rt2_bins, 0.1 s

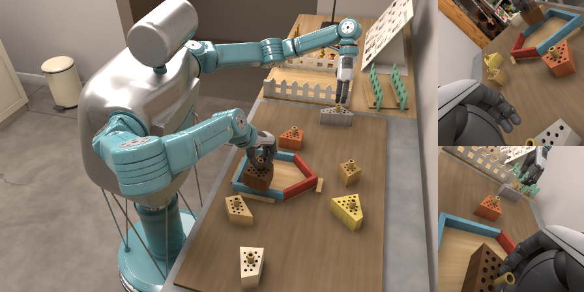R 440 -70 133, 1 1 -100, 60 80 2, 8, tips 16 35 124, 23 59 125, 6 56 125. L 615 338 128, 0 1 -100, -17 98 1, 29, tips 15 -25 125, 24 -69 125, 6 -69 125. Base. Camera 637 -829 845, -30 71 -63, 94 33 -7

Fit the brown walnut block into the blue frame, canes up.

0 121 135 128 128 127 141 255 128 128 128 128 128 128 128 128 128 128 128 128 128 128 128 178 128 128 128 128 128 128 128 128 128 128 128 128
